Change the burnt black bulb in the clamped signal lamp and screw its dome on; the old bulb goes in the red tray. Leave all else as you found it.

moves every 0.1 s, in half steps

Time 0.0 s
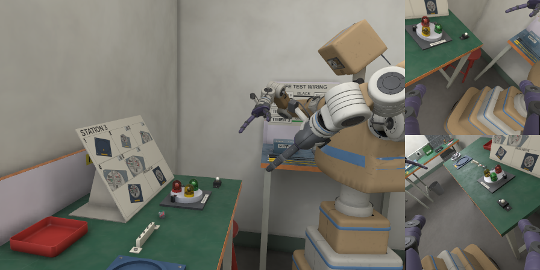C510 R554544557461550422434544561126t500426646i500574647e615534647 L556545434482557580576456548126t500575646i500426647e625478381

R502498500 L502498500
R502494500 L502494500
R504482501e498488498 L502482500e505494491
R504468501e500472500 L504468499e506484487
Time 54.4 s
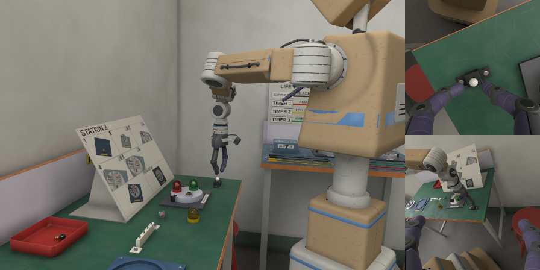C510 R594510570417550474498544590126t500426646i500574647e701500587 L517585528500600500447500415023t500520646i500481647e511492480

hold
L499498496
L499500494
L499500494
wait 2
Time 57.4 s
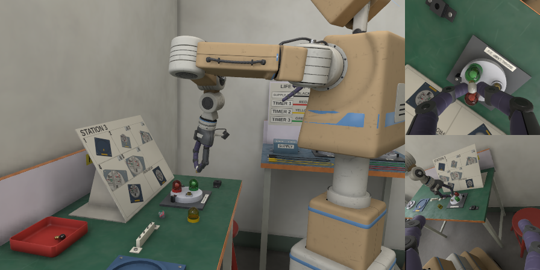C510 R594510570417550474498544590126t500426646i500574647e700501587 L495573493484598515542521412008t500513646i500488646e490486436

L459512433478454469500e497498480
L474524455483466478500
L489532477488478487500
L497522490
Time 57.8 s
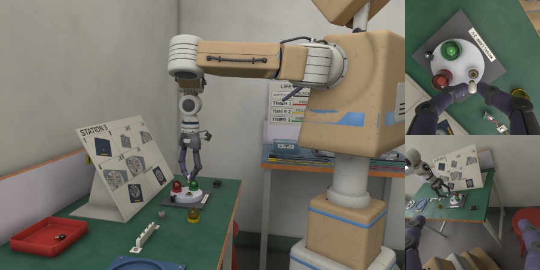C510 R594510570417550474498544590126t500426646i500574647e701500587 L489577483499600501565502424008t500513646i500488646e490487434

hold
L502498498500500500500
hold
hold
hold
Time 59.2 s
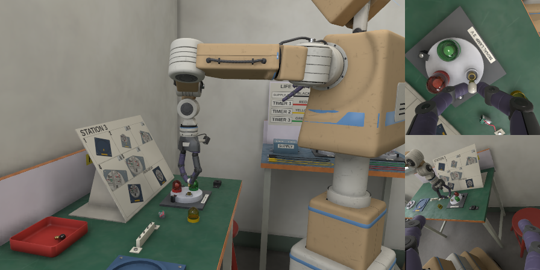C510 R594510570417550474498544590126t500426646i500574647e701500587 L489581483502600498568497427008t500513646i500488646e490488436

L500528498497498492500
L500524498497498494500
L500518498
L502512498
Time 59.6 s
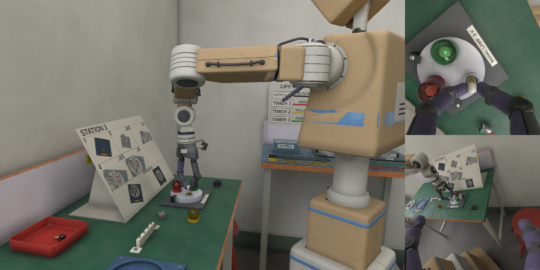C510 R594510570417550474498544590126t500426646i500574647e701500587 L488587483506600496569493427008t500513646i500488646e490492439

hold
L502500498
hold
hold
L502500500502550500500t500485493i500522489
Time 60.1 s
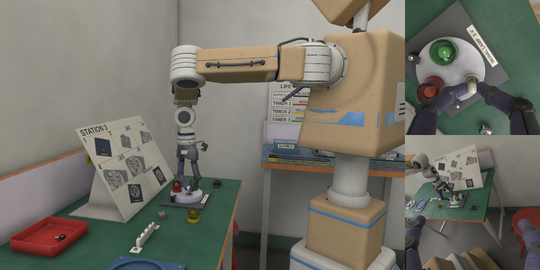C510 R594510570417550474498544590126t500426646i500574647e701500587 L488587483506600496565494425008t500513646i500488646e490492439

L502500500500600500500t500478489i500531483e503486524
L502498500500618500500t500477488i500532482
L502498500500620500500
L504500499500620500500e502484518
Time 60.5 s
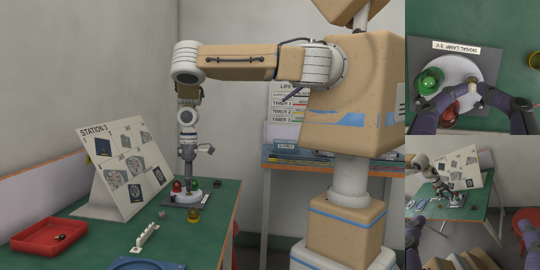C510 R594510570417550474498544590126t500426646i500574647e701500587 L489587483501600493484494402007t500512645i500488646e490489442

L504500499500620500500
L504498497502618500500
L504498497502618500500
L504500497502618498500e499502492
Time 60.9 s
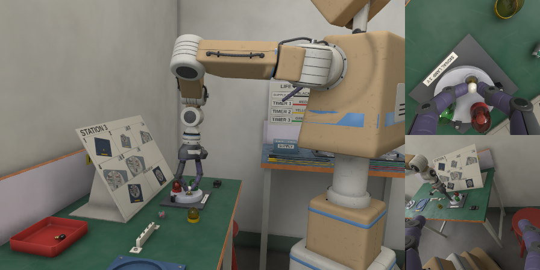C510 R594510570417550474498544590126t500426646i500574647e700501587 L489587483496600496414494450007t500512645i500488646e491486443

L502500498502618498500e496506484
L502498498502620498500
L502498498500620498500e496508486
L501500496500618498500
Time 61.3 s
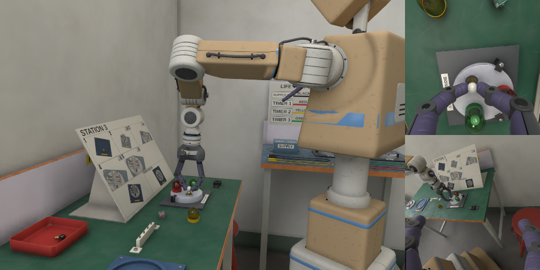C510 R594510570417550474498544590126t500426646i500574647e701501587 L489587483496600500403496526007t500512645i500488646e490487439

L501498496500618498500e498508488
L501498496500620498500
L501498496498618498500
L502498498498618498500
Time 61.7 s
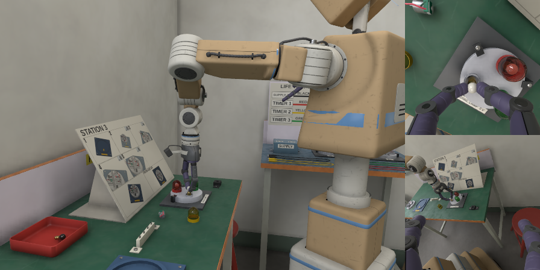C510 R594510570417550474498544590126t500426646i500574647e701501587 L489587483498600502469498595007t500512645i500488646e490486437

L502498498496620499500e502500512
L502498498496618501500
L502498498498618500500e501504508
L500498498498618500500
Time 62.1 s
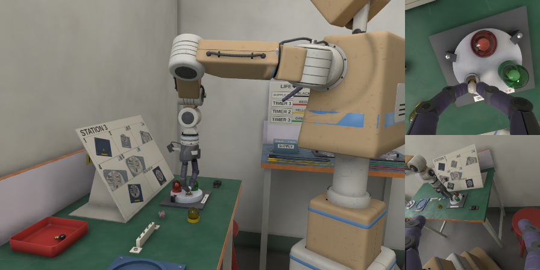C510 R594510570417550474498544590126t500426646i500574647e700501587 L489587483500600500555500584007t500512645i500488646e490486438

L499498496498610500500t500483492i500525487
L500498498500568500500t500494498i500509497
L500498498500516500500t500501500i500499500
L500498498500454500500t500503500i500497500
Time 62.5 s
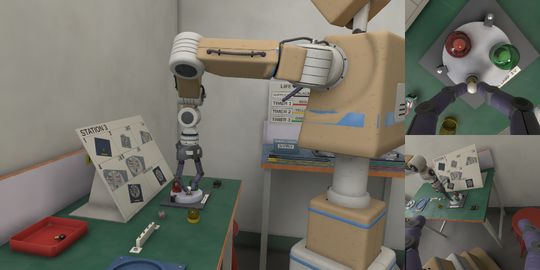C510 R594510570417550474498544590126t500426646i500574647e701501587 L489587483500600500583500556010t500513646i500486647e490485439

L500500498500406500500t500505500i500496500
L502498498500386500500
L502498498500380500500i500498500
L502498498500382500500t500501500i500498500
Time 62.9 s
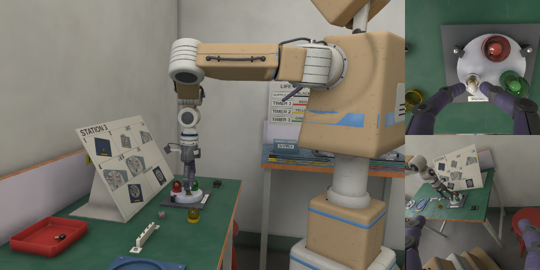C510 R594510570417550474498544590126t500426646i500574647e700501587 L489587483500600500509500600019t500518646i500483647e490489438

L502498498500382500500t500501500
L502498498500380500500t500501500
L500498498500380500500
L500498498500382500500
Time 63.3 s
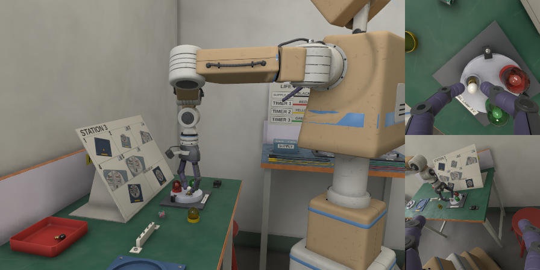C510 R594510570417550474498544590126t500426646i500574647e700501587 L489587483500600500428500569021t500519646i500481647e490493436

L502498498500380500500e500508502
L502496500500384500500
L502496500500380500500
L502498498500380500500
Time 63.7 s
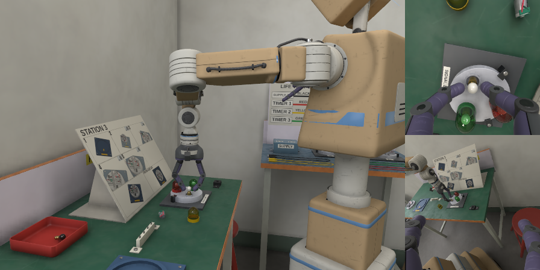C510 R594510570417550474498544590126t500426646i500574647e701500587 L489587483500600500400500499021t500519646i500481647e490495435

L502498498500380500500e499502508
L500498498500380500500
L502496498500380500500e500500502
L502498498500382500500e501494506
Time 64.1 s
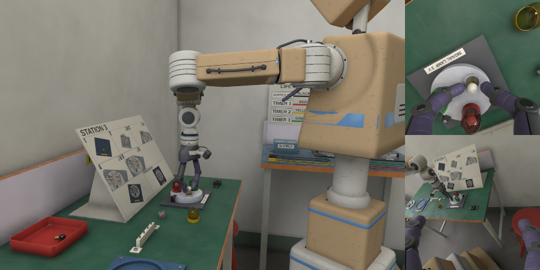C510 R594510570417550474498544590126t500426646i500574647e700501588 L489587483500600500438500422021t500519646i500481647e490495435

L502498498500382500500
L502498498500380500500e501502504
L500498498500382500500e501498504
L500496500500380500500
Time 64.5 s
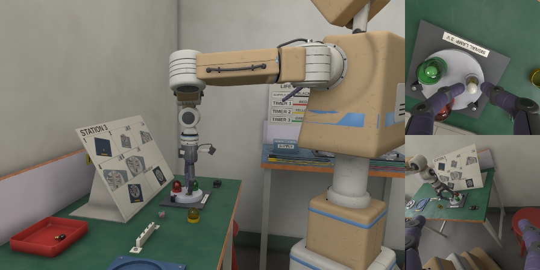C510 R594510570417550474498544590126t500426646i500574647e701501587 L489587483500600500532500405021t500519646i500481647e490495435

L502496498500388500500t500495500i500505500
L502498498502430500500
L500498498502472500500t500495500i500505500
Lt500495500i500505500
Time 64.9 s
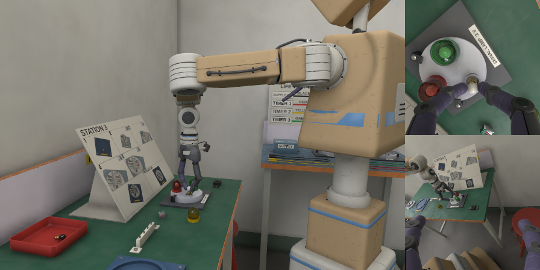C510 R594510570417550474498544590126t500426646i500574647e701500587 L489587483500600500569500428013t500515646i500485647e490497434

L502498498t500500499i500505500
Lt500492497i500512495
Lt500483492i500524487
Lt500476488i500533480
Li500532481
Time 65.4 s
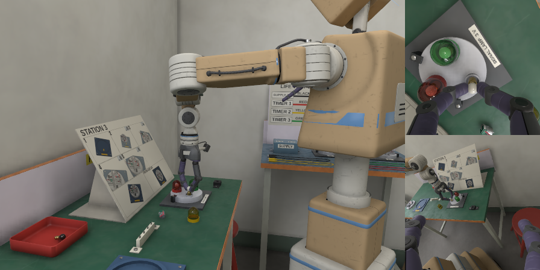C510 R594510570417550474498544590126t500426646i500574647e701500587 L489587483500600500569500428008t500512645i500488646e490497434

Lt500477488i500532481
L501498496
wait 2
L502498498500550500500e499490510
L502498498500600500500
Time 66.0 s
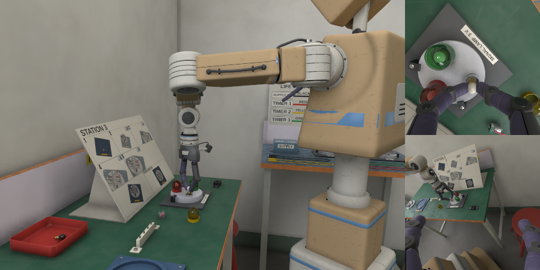C510 R594510570417550474498544590126t500426646i500574647e701500587 L489587483500600500549500413007t500512645i500488646e490496434

L502498498500618500500
L502498498500620500500
L502498498500620500500e500486512
L502498498500618500500
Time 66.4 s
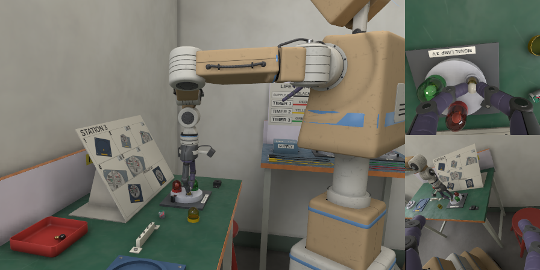C510 R594510570417550474498544590126t500426646i500574647e701501587 L489587483500600500473500404007t500512645i500488646e490493435

L502498498500618500500
L502498498500620500500
L502498498500620500500e503482510
L502498498500618500500
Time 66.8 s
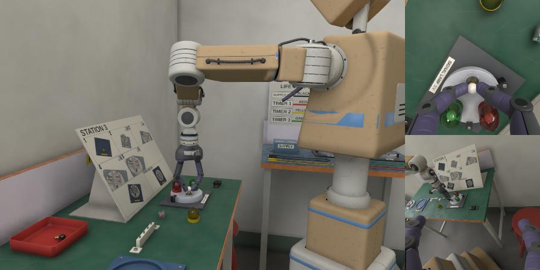C510 R594510570417550474498544590126t500426646i500574647e700501587 L489587483500600500404500471007t500512645i500488646e490490437

L502498498500618500500
L502498498500616500500
L502498498502618500500
L504498497502622500500e504482512
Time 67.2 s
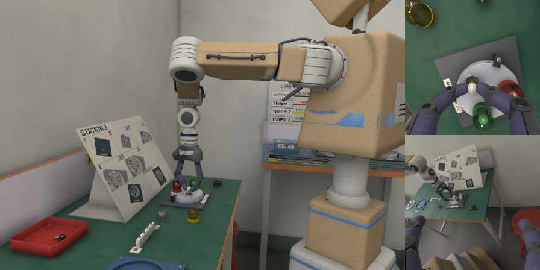C510 R594510570417550474498544590126t500426646i500574647e701501587 L489587483500600500417500555007t500512645i500488646e490488438

L503498495500620500500e501492508
L502498498500620500500
L502498498500618500500e498500502
L503498495500618500500
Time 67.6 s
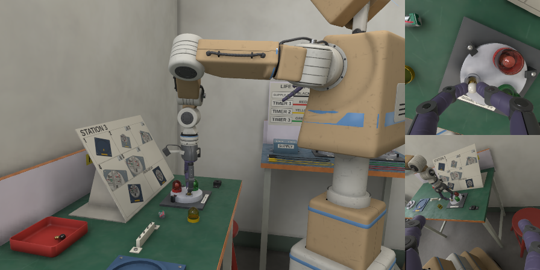C510 R594510570417550474498544590126t500426646i500574647e701500587 L489587483500600500492500600007t500512645i500488646e490486439

L503498495500620500500e501502504
L501498496500616500500e500506502
L501498496500618500500
L501498496500612500500t500483492i500526486e501502504
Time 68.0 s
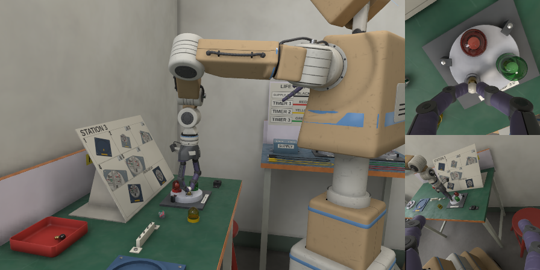C510 R594510570417550474498544590126t500426646i500574647e701500587 L489587483500600500571500570007t500512645i500488646e490486439

L501498496500572500500t500494498i500509497
L501498496500516500500t500501500i500499500
L501498496500454500500t500503500i500497500
L502498498500406500500t500505500i500496500
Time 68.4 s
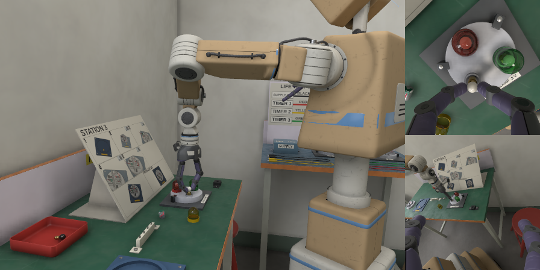C510 R594510570417550474498544590126t500426646i500574647e701501587 L489587483500600500569500573013t500515646i500485647e490487438

L502498498500386500500t500506500i500495500
L500498498500378500500t500504500i500496500
L500498498500380500500
L502498498500380500500
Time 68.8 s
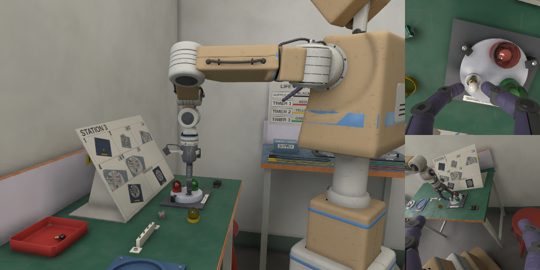C510 R594510570417550474498544590126t500426646i500574647e700501587 L489587483500600500497500600022t500520646i500481647e490491436

L502498500500382500500
L500498500500382500500
L500498498500380500500
L502498498500382500500e500508502
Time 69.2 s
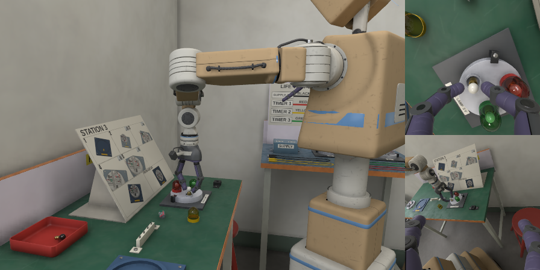C510 R594510570417550474498544590126t500426646i500574647e700501587 L489588483500600500414500552022t500520646i500481647e490494435

L502498498500382500500
L502496500500380500500
L502498498500380500500e501502504
L500498498500380500500
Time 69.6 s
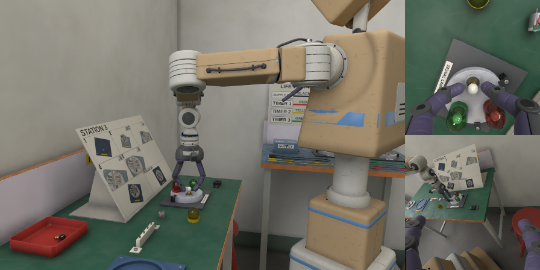C510 R594510570417550474498544590126t500426646i500574647e701500587 L489587483500600500403500476022t500520646i500481647e490495435

L500496498500384500500
L502498498500382500500e499498508
L502498498500382500500
L502496498500380500500e501502504
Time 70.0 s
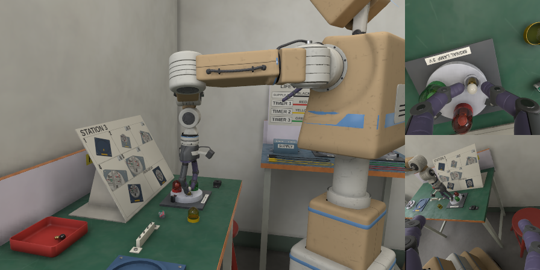C510 R594510570417550474498544590126t500426646i500574647e700501588 L489588483500600500457500410022t500520646i500481647e490496435

L502496498500382500500e501498506
L500498500500380500500
L500498498502380500500e499500506
L502498498502392500500t500495500i500505500e500492500
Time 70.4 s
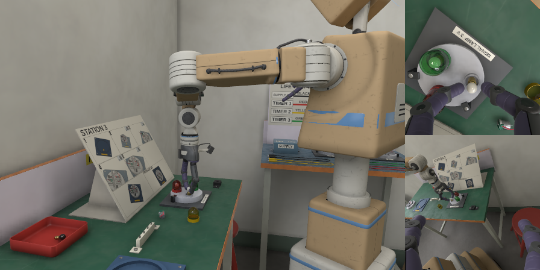C510 R594510570417550474498544590126t500426646i500574647e700501587 L489587483500600500552500415022t500520646i500481647e490496435

L502498498500432500500
L502498498500474500500t500495500i500506500
Lt500495500i500506500
L502496498500500500500t500495500i500501499
Lt500497499i500507497
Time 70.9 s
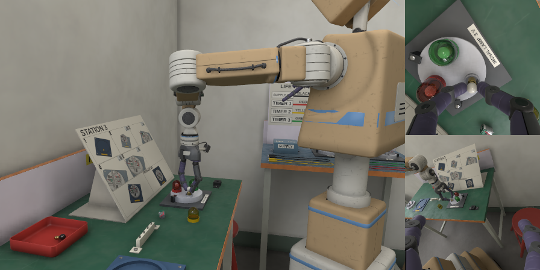C510 R594510570417550474498544590126t500426646i500574647e701500587 L489587483500600500569500427012t500513646i500485648e490495435

Lt500489494i500520490
L500498498500508500500t500481490i500532483
L502498498500550500500t500479488i500534480
L502498498500594500500i500533481
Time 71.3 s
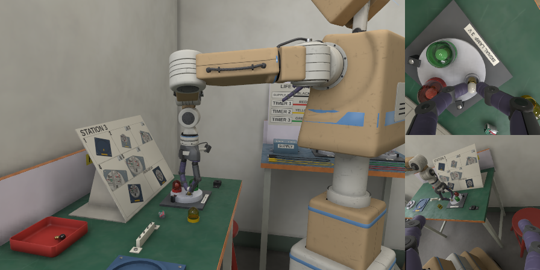C510 R594510570417550474498544590126t500426646i500574647e701500587 L489587483500600500557500418008t500512645i500487646e490495435

L502498498500616500500t500479489e499486510
L502498498500616500500
L502498498500618500500
L502498498500620500500e500484512
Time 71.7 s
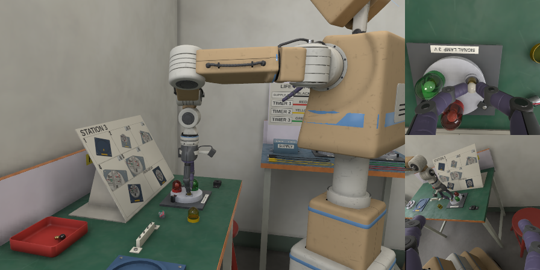C510 R594510570417550474498544590126t500426646i500574647e700501587 L489588483500600500473500404008t500512645i500487646e490492436

L502498498500618500500
L502498498500620500500
L502498498500618500500
L502498498500620500500e504482514
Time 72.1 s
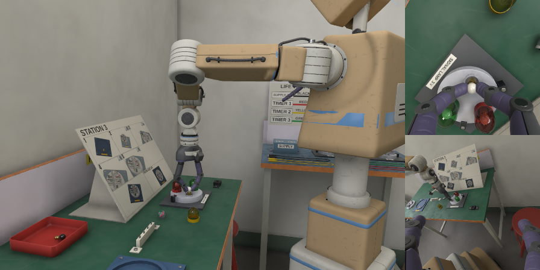C510 R594510570417550474498544590126t500426646i500574647e701501587 L488588483500600500408500460008t500512645i500487646e490489437

L504498497500620500500
L504498497500620500500
L502498498500618500500e501500506
L502498498500618500500
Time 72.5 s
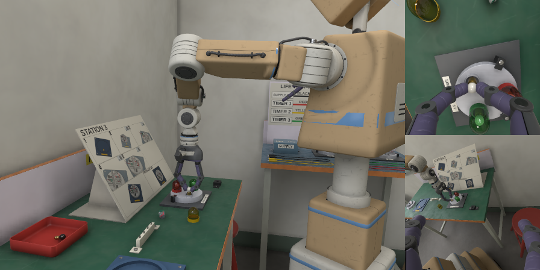C510 R594510570417550474498544590126t500426646i500574647e701500587 L489588483500600500411500546007t500512645i500488646e490486439

L502498498500618500500e501502506
L502498498500618500500
L501498496500618500500e498504500
L501498496500618502500
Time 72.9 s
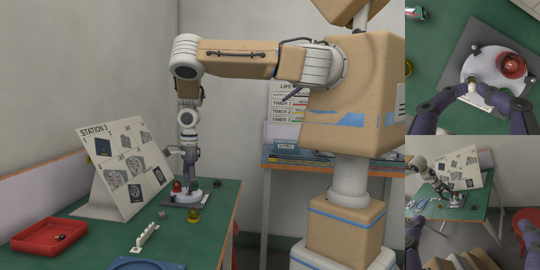C510 R594510570417550474498544590126t500426646i500574647e701501587 L489588483500600500480500598007t500512645i500488646e490486439

L501498496500618502500e500504502
L502498498500620500500
L502498498500618498500
L502498498500610500500t500484492i500525487e498506500
